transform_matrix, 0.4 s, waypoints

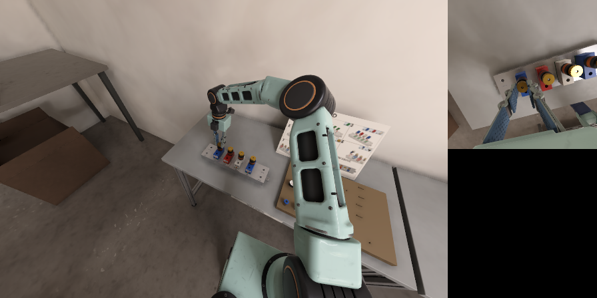R 480 405 97, 0 0 -100, -12 -99 0, 24. Base. Head 24 50. Camera -10 166 694, 59 26 -77, 40 -92 0
matrix: 0.993 -0.122 -0.003 0.480 -0.122 -0.993 0.000 0.405 -0.003 0.000 -1.000 0.097; gripper: 0.024
base: 0.000 0.000 0.000
head: 0.413 0.874

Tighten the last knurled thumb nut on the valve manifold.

matrix: 0.523 -0.852 0.000 0.481 -0.852 -0.523 -0.006 0.404 0.005 0.003 -1.000 0.098; gripper: 0.014
